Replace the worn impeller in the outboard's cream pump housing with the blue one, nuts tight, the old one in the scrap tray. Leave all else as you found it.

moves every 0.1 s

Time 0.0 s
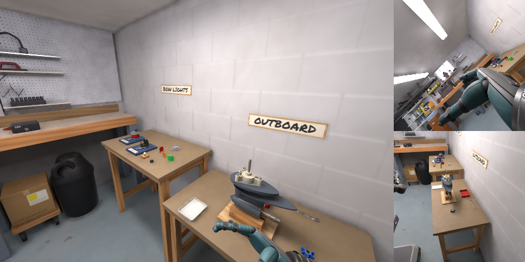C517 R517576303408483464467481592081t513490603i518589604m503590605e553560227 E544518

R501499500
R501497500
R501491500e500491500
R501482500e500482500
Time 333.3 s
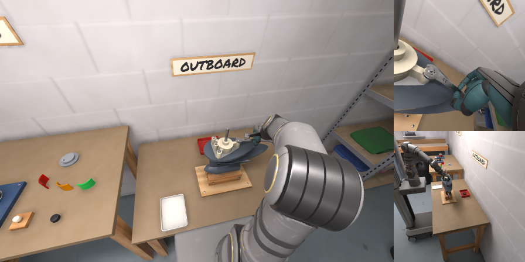C544 R565631368500600501517499599001t516530590i515551593m506537558e538550276 E488544

Rm500500501
hold
R501501498499499500500i502491496
R501501500499495500500
R501500503500490500500
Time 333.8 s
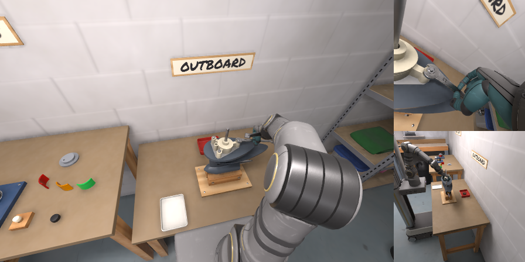C544 R565631368500600500514500599001t516530590i515551593m506536559e538550276 E488544

R500500505500488500500
R500500506500489499500t499501500m500500499
R500499505500493499500
hold
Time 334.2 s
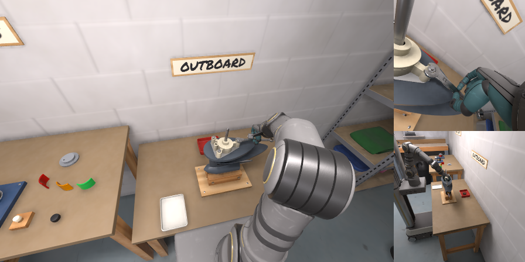C544 R565631370501600500503500600002t516528591i516549593m506537558e538551279 E488544

Rm500500499
hold
R500500500m500500499
hold
Rm500500499
hold
R501500501
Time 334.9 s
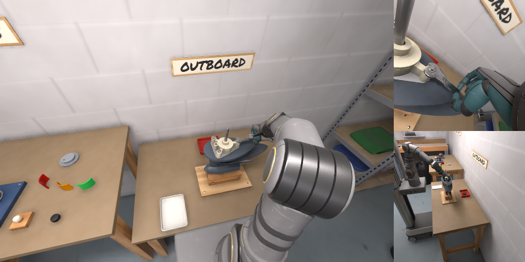C544 R565631370501600500502500600002t516528591i516549593m506537557e538551280 E488544

R503499501m500501499
R505499502
R507498502
R509498503
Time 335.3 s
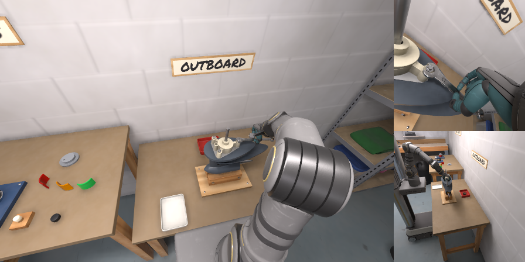C544 R566631371501600500502500600003t516528591i516549593m506537556e539551280 E488544

R511498503t499504499i501492495m500500499
R511498503
R511498503
R509499503m500500498
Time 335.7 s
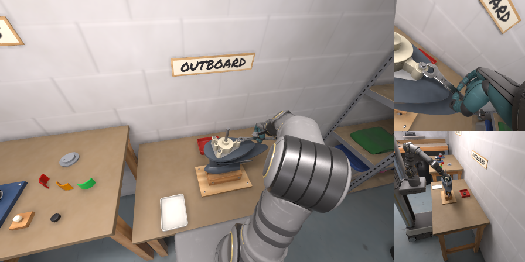C544 R569630372501600500502500600003t515527591i516547592m506537555e539551282 E488544

R507499502
hold
Rt500506497i500496498
hold
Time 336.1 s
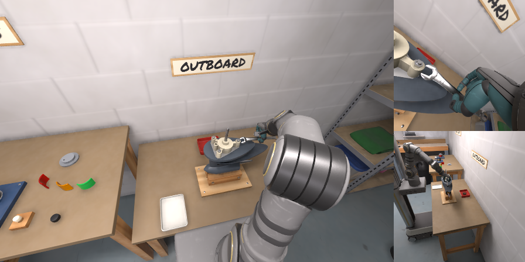C544 R570630372501600500502500600003t515526592i516545591m506537553e539551282 E488544

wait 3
R500500501
hold
hold
R502497501t501507496i501497498
